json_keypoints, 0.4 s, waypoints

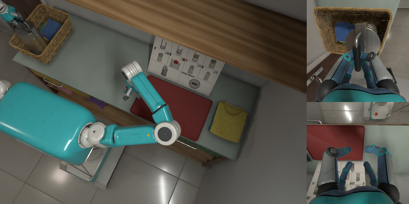R 329 -317 269, 1 0 -100, 71 70 1, 47, tips 0 -30 123, 30 0 123, 0 30 124, -30 0 123. L 439 451 288, 20 0 -98, -67 -73 -14, 0, tips 0 5 123, 5 0 124, 0 -5 122, -4 0 122. Base. Camera -44 -583 1330, 31 14 -94, 40 -92 0
{"right": {"points": [328.1, -317.7, 389.2, 305.2, -340.9, 269.0, 352.8, -294.0, 269.5], "thumb": [0.0, -29.8, 123.3], "index": [30.1, 0.0, 123.4], "middle": [0.0, 30.4, 123.6], "ring": [-29.7, 0.0, 123.3]}, "left": {"points": [415.0, 451.7, 405.1, 432.6, 443.9, 286.3, 446.1, 458.4, 289.0], "thumb": [0.0, 5.3, 123.1], "index": [5.3, 0.0, 124.3], "middle": [0.0, -4.8, 121.7], "ring": [-4.5, 0.0, 122.3]}, "base": [0.0, 0.0, 0.000]}

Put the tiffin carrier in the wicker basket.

{"right": {"points": [327.3, -318.1, 389.5, 304.3, -341.1, 269.2, 352.5, -294.4, 269.8], "thumb": [0.0, -29.7, 123.3], "index": [30.5, 0.0, 123.5], "middle": [0.0, 30.5, 123.5], "ring": [-30.4, 0.0, 122.9]}, "left": {"points": [414.4, 450.0, 386.6, 431.8, 442.9, 267.7, 445.3, 457.4, 270.4], "thumb": [-2.0, -32.7, 85.1], "index": [-39.7, 2.0, 72.3], "middle": [0.0, 34.2, 75.7], "ring": [37.5, 1.0, 66.3]}, "base": [0.0, -0.1, 0.001]}
